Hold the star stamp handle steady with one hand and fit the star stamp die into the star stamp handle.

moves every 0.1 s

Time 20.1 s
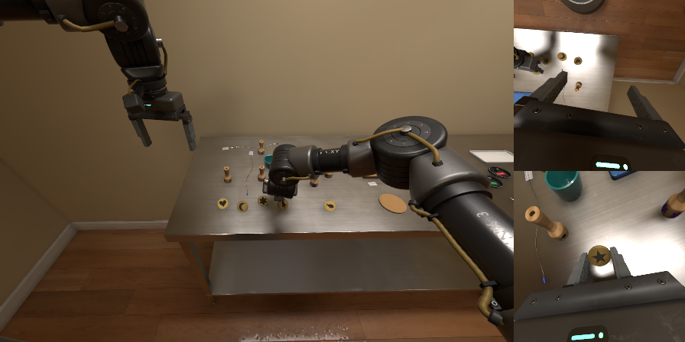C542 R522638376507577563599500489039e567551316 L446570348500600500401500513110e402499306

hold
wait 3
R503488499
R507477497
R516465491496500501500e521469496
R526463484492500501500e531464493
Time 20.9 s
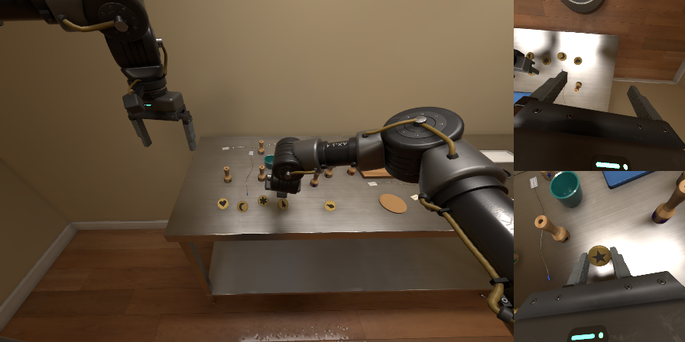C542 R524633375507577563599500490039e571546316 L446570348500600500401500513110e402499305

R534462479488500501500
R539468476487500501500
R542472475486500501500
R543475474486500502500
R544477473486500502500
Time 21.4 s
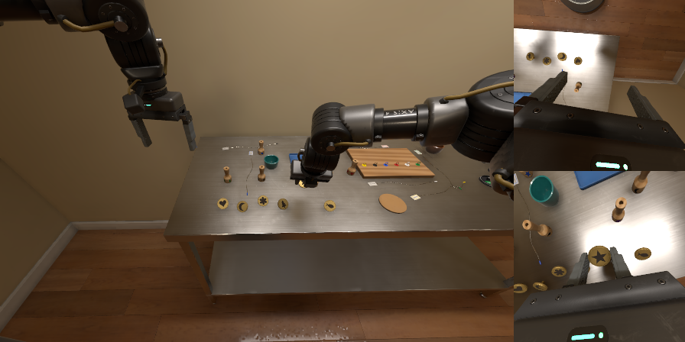C542 R543615363505589545599500490039e591531310 L446570348500600500401500513110e402499306

R546478472485500502500
R546480472485500501500e537480478
R546480472484500501500e531473475
R545480471484500501500e527474475
R544480472483500502500e526480476
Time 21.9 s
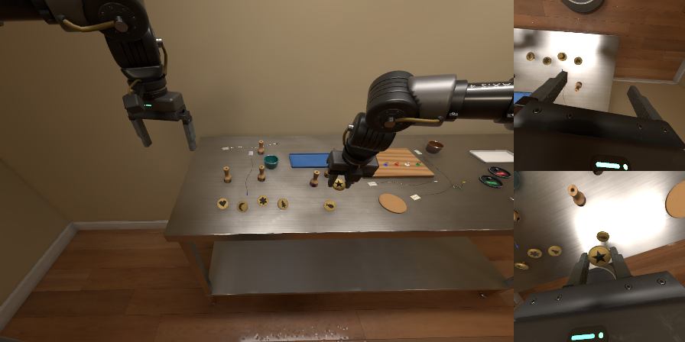C542 R563606351503597524599500490039e609520299 L446570348500600500401500513110e402499306

R539482475484500502500e517481480
R531485480486500502500e508482485
R519488487490500501500
R509491493493500500500
R503495497496500500500
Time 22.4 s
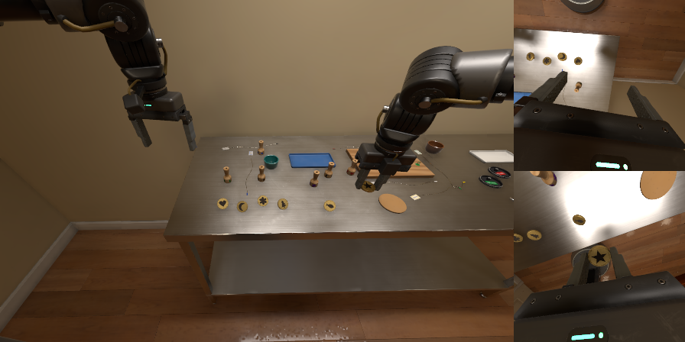C542 R578599341500600502599500490039e614514292 L446570348500600500401500513110e402499306

hold
hold
hold
R500500500 B503500504
B512500515
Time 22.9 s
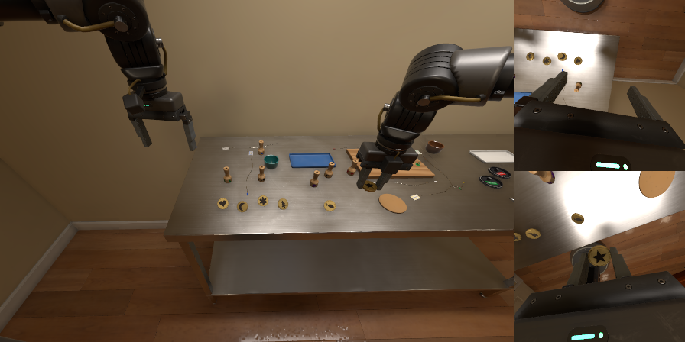C542 R579598341500600500599500490039e614513293 L446570348500600500401500513110e402499306

B524501531
R498501504 L498502503 B536502548
R497502506 B546502559
B553503567
R498500502 L498501501 B556504573
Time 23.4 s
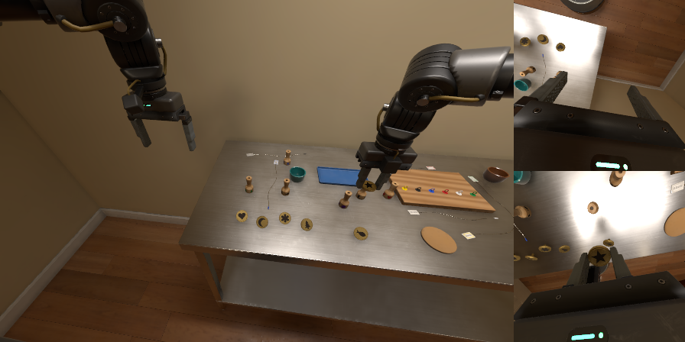C542 R578598341500600500599500490039e612513299 L446570348500600500401500513110e399499306

B555504573
B552503566
B545502557
R501499498 B535502546
B524501531
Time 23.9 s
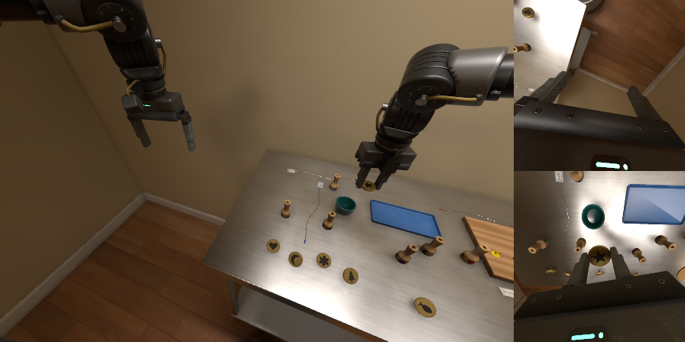C542 R578598341500600500599500490039e614513292 L446571348500600499401500513110e402499304

R501498495 L501497496 B511501513
R502498495 L502497496
R503498495
hold
hold
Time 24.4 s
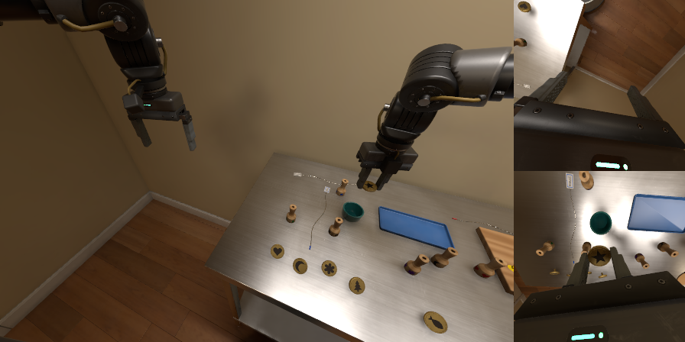C542 R579598341500600500599500490039e614514293 L446570348500600500401500513110e401499306

hold
hold
hold
hold
hold
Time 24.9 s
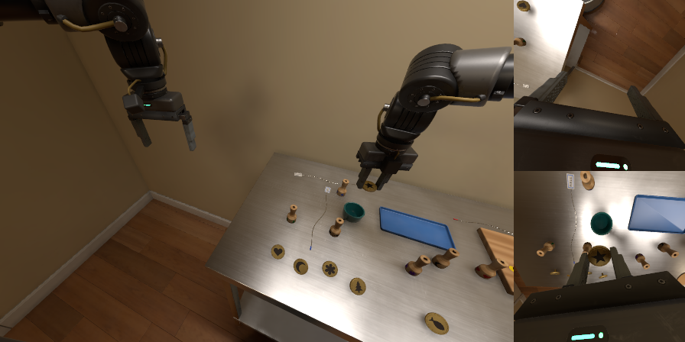C542 R579598341500600500599500490039e614513293 L446570348500600500401500513110e402499306

hold
L513503503501509497460e506496500 B500500500
L529506505502520494460
L545510508503532492460
L554513510505539490460
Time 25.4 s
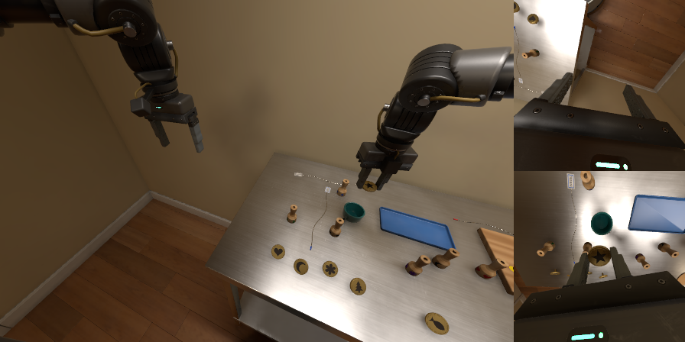C542 R579598341500600500599500490039e614513293 L456572350506600501407506536086e405499308

L557515511508544488460
L554515510510544488473
L550514509512544488500e510512513
L549514509513544488500e511512512
L549514509515543489500
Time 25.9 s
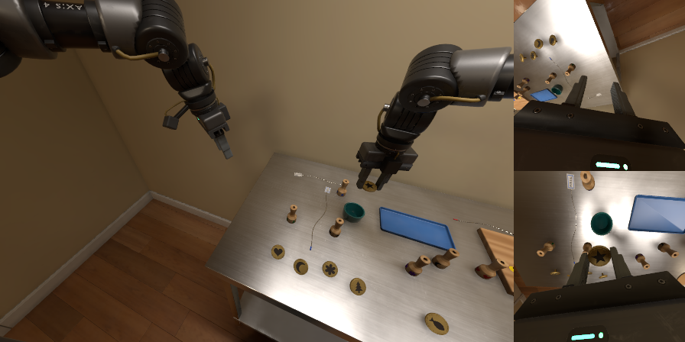C542 R579598341500600500599500490039e614513292 L480579355525597505451508587044e412505315

L548515509517542489500
L547515509520541489500
L545515509521541489500
L544514508523540490500e513515512
L544514508525539491500e515515511
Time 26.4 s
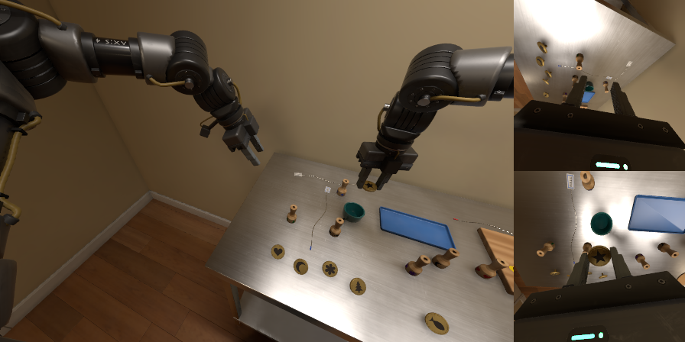C542 R579598341500600500599500490039e614513292 L505587360548588508526477594044e418514321

L544515508527538491500e516516511
L543515508528536491500e516518511
L542516508530536491500
L540516508531534491500
L540516508532533492500
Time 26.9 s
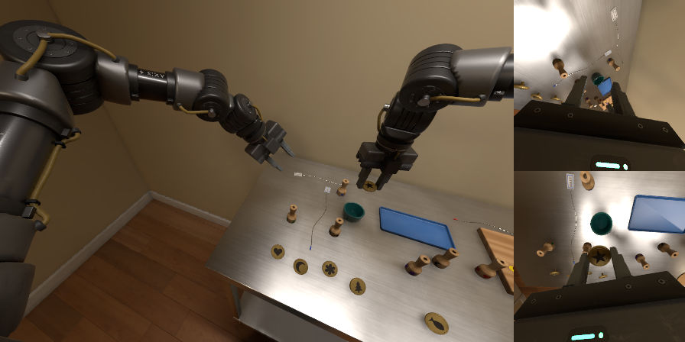C542 R579598341500600500599500490039e614513292 L526595364565575512565437542044e427522327

L540516508534532492500
L539516508536530492500e523523509
L538518508537528492500
L537518508538527493500
L537519507539526493500e522539508
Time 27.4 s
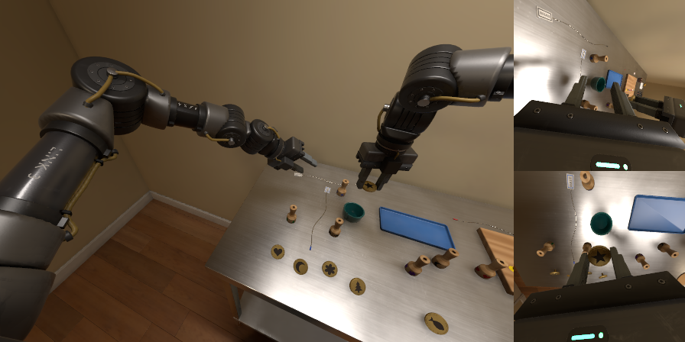C542 R579598341500600500599500490039e614514292 L543603367579560514561426473044e439535332

L536518507540523493500e520541506
L534520507541521493500e520547505
L533521507543520494500e523546502
Re499501500 L531523507543518494500e522550499
L526522505539515494500e522546497
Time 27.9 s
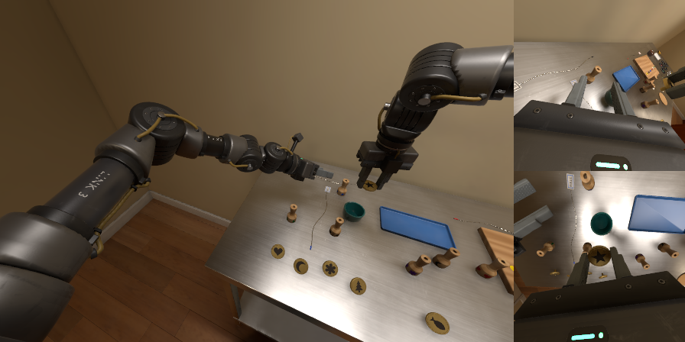C542 R579598341500600500599500490039e614513292 L562613371591539516530469410044e450555333

L520520504532511495500e517539495
L513517503521506497500e513530495
L508514502512503498500e509524496
L504508500e503512497
hold
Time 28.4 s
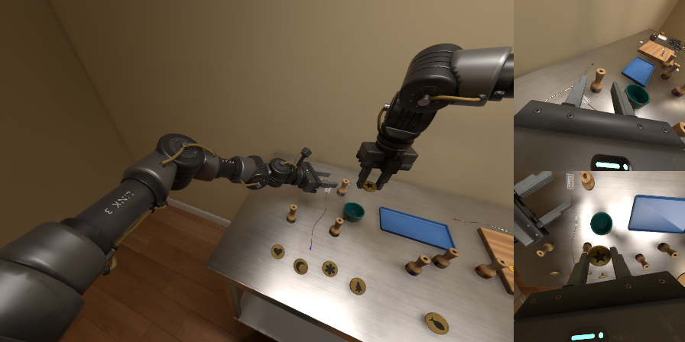C542 R579598341500600500599500490039e614513292 L569621372594529517518500402044e456570331

hold
hold
L510508502
L521515503
L529521503
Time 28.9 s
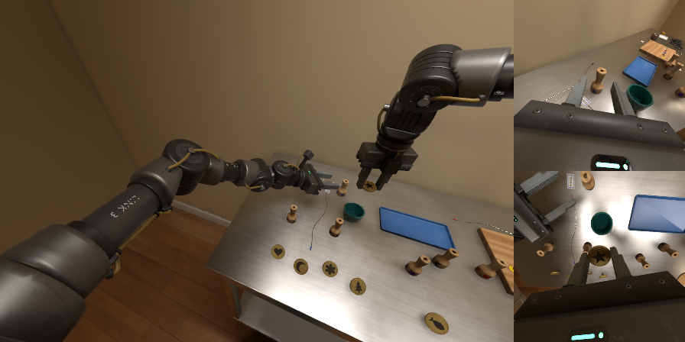C542 R579598341500600500599500490039e614514292 L573624373594529517518500402044e461574330

L529519503
L525516502
L520511502
L513507502
L509504501
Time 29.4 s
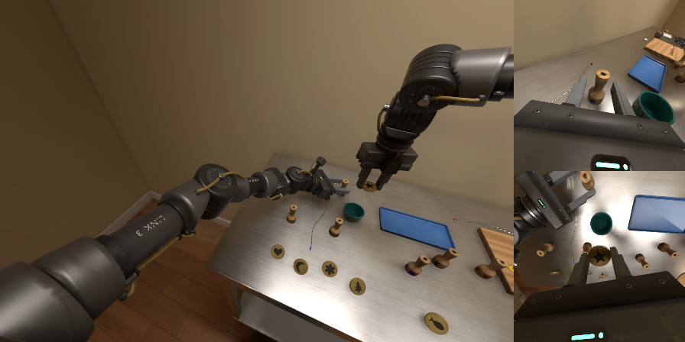C542 R579598341500600500599500490039e614514292 L584631374594529517518500402044e476584322

L504501501
hold
hold
L499500500500500500460
L500500500500500500460
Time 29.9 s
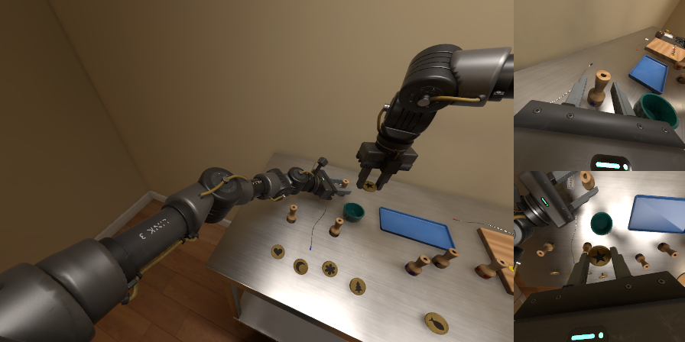C542 R579598341500600500599500490039e614514292 L585632374594529517518500402044e477585321

L500500500500500500460
L500499500500500500460
L500499500500500500473
hold
L500500499
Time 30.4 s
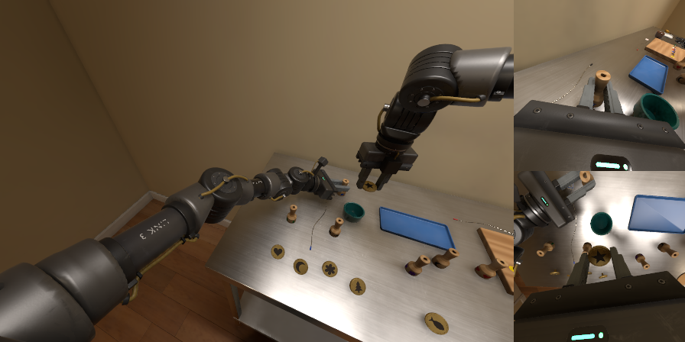C542 R579598341500600500599500490039e614514292 L585631374594529517518500402017e478585321

hold
hold
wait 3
R501500506500494500500
R501501514500486500500
R502502521500477500500
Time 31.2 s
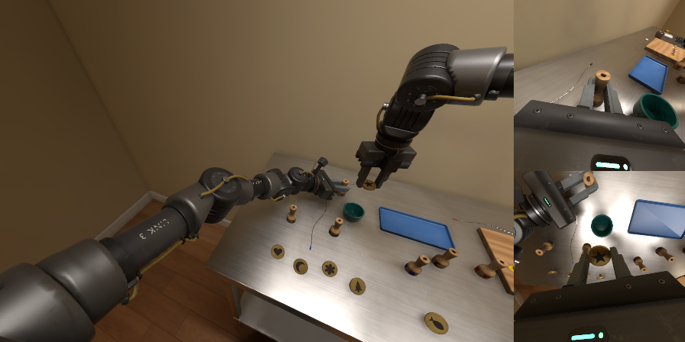C542 R579598344500600500600500498039e612514294 L585632374594529517518500402017e477585321

R502503524500470500500
R502505526501464500500
R503507527501460500500
R503508527501458500500
R503509528501457500500e478511516
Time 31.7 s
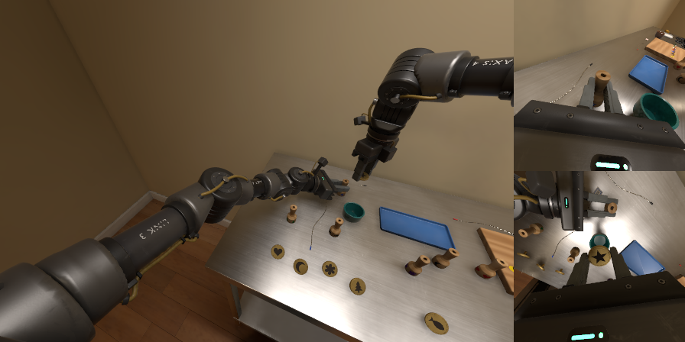C542 R580601356500600500583501555039e603515300 L585632374594529517518500402017e477585321

R503511528501457500500e479517517
R503513527500458500500e478521518
R503513525500462500500e478520516
R502512523501467500500e479519515
R502512519501475500500e482519512
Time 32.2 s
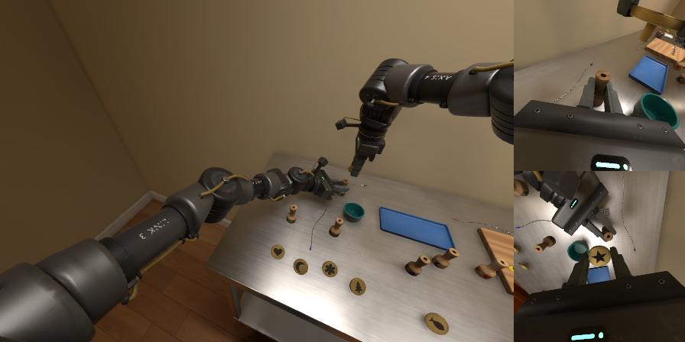C542 R581607369499600499531501595039e592524307 L585632374594529517518500402017e477585321

R501511515501482500500
R501508510
R500504506500496500500
R501501502
hold
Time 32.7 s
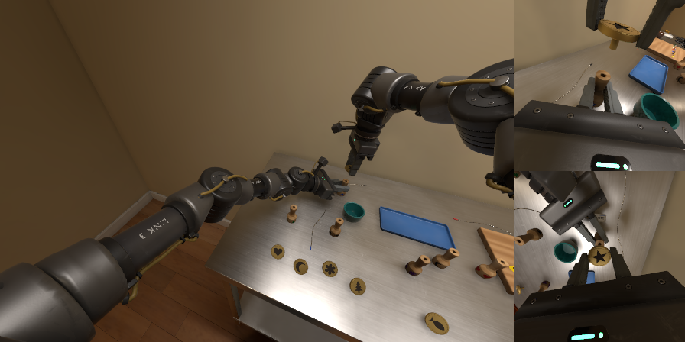C542 R582610374499600500515500599039e586529310 L585631374594529517518500402017e477585321

hold
hold
R500508500
R500516500e503516504
R500521500
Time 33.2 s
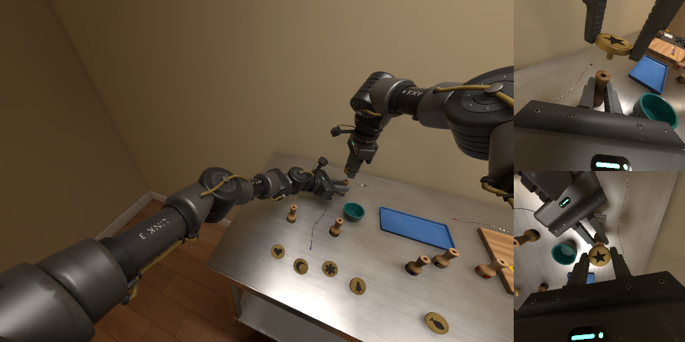C542 R582614374499600500515500599039e587531311 L585631374594529517518500402017e477585321

R500518500
R500513500
R500509499
R500505500
R500504500
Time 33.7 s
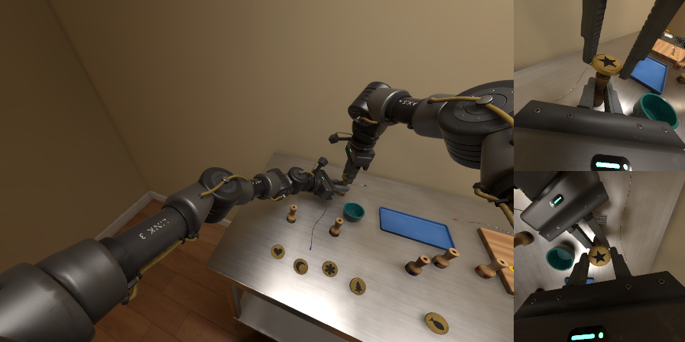C542 R582620374499600500515500599039e588536312 L585631374594529517518500402017e477585321

R500504500
R500505499
hold
hold
hold
R500506500
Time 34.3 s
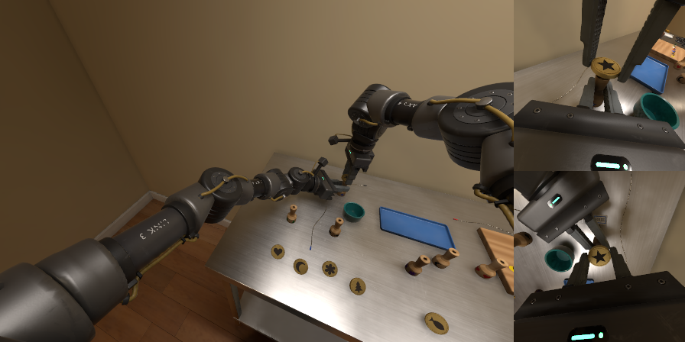C542 R582622374499600500515500599039e588537312 L585632374594529517518500402017e477585321

R500509500
R500512500
R500511500
R500513500
R500513500
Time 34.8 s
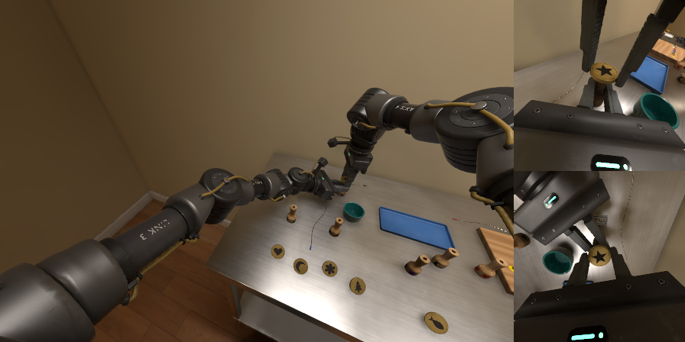C542 R582624374499600500515500599039e588539313 L585632375594529518518500402017e478585321

R500511500
R500510500
R500506500
R500502500
R500498500500500500500
R500496500
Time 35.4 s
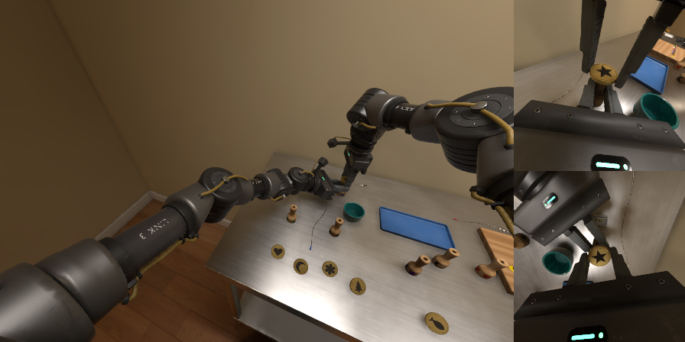C542 R582624374500600500515500599039e588539312 L585631374594529517518500402017e477585321

R500495500
hold
hold
hold
hold
R500501500
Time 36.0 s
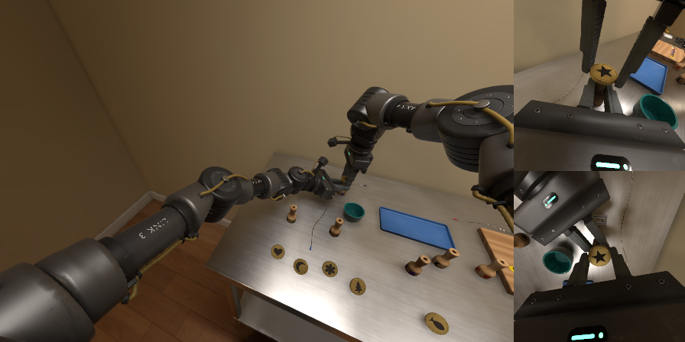C542 R582623374500600500515500599039e588538312 L585631374594529517518500402017e477584321

R500503499500500500517
R500503499
hold
R500501500
hold
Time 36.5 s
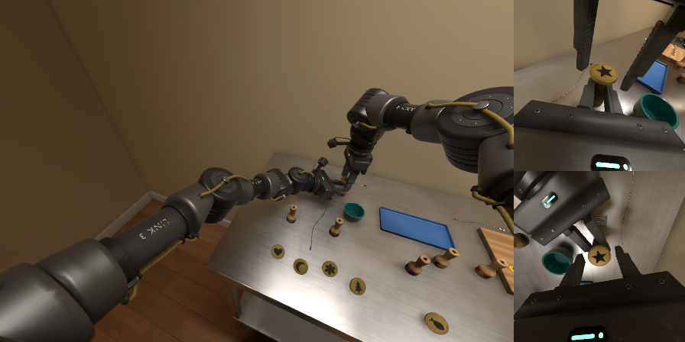C542 R582624374500600500515500599056e588539312 L585632374594529517518500402017e477585321

hold
R500498500
R500492499
R501482499 L500499500500500500527
R504467496
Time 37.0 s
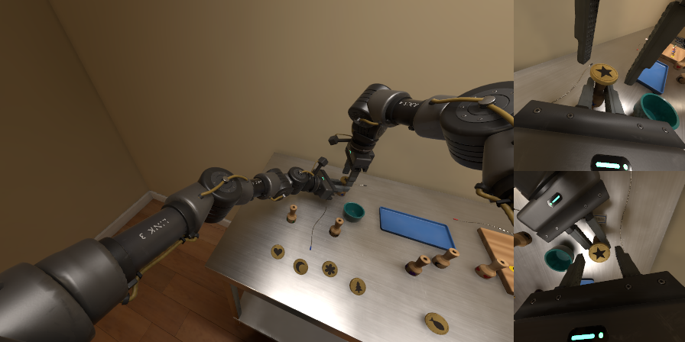C542 R582620374500600500515500599056e589537312 L585631374594529517518500402027e477585321

R508456492
R513451487
R517454483 L499500499
R517463484 L494498499
R513474488 L487496498
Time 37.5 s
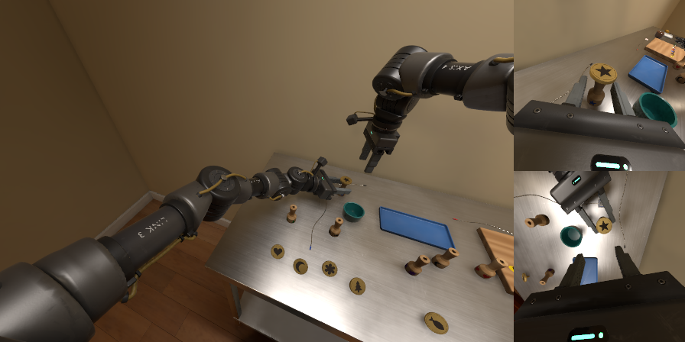C542 R589599368500600501515499599056e595521306 L583631374594529517518500402044e476584322

R506486493 L477490497
L469485496
L465481494
L466480493
L473481494
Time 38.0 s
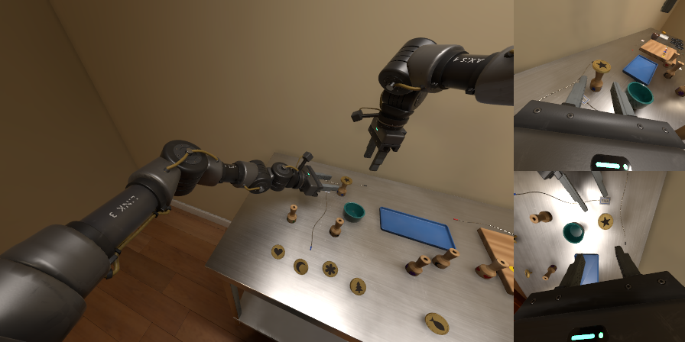C542 R590597366500600500515500599056e597519304 L570624372594529518519500402044e458573330

L481485496
L490492498
hold
hold
hold
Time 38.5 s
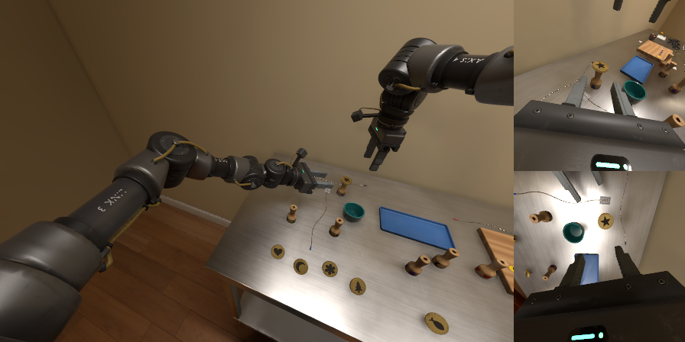C542 R590597366500600500515500599056e597519304 L565620371594529517518500402044e451568332

hold
hold
hold
hold
hold
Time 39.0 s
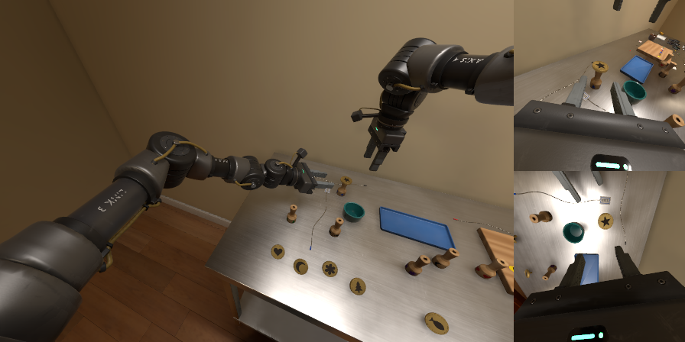C542 R590597366500600500515500599056e597519304 L565620371594529517518500402044e451569332

hold
hold
hold
hold
hold
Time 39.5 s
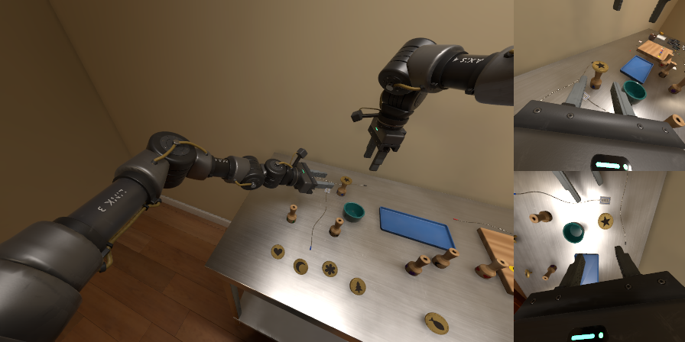C542 R590597366500600500515500599056e597519304 L565620371594529517518500402044e451569332

done
